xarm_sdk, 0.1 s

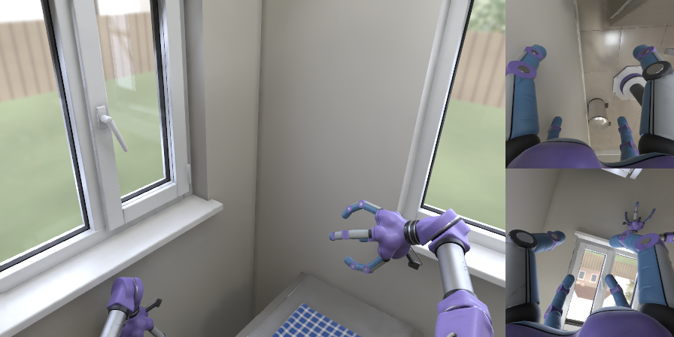R 632 -567 1414, 61 61 -50, -46 79 40, 115, tips 0 -73 179, 62 0 179, 0 62 179, -62 0 179. L 714 86 892, 0 0 -100, 0 -100 0, 195, tips 0 110 179, 110 0 179, 0 -110 179, -110 0 179. Camera -276 -225 2080, 89 -7 -44, -6 -100 3
right.set_servo_cartesian([631.6, -566.6, 1414.4, 141.8, 50.0, 179.2])
right.set_gripper_position(499)
right.move_thumb(0.0, -72.6, 178.7)
right.move_index(61.7, 0.0, 178.8)
right.move_middle(0.0, 61.6, 178.8)
right.move_ring(-61.7, 0.0, 178.8)
left.set_servo_cartesian([714.4, 85.9, 892.3, -180.0, 0.0, 0.0])
left.set_gripper_position(850)
left.move_thumb(0.0, 109.8, 178.8)
left.move_index(109.9, 0.0, 178.8)
left.move_middle(0.0, -109.9, 178.8)
left.move_ring(-109.9, 0.0, 178.8)

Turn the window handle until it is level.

right.set_servo_cartesian([658.6, -543.3, 1410.9, 124.1, 60.7, 164.0])
right.set_gripper_position(407)
right.move_thumb(0.0, -60.6, 178.7)
right.move_index(49.6, 0.0, 178.8)
right.move_middle(0.0, 49.6, 178.8)
right.move_ring(-49.7, 0.0, 178.8)
left.set_servo_cartesian([714.3, 86.0, 892.3, -180.0, 0.0, 0.0])
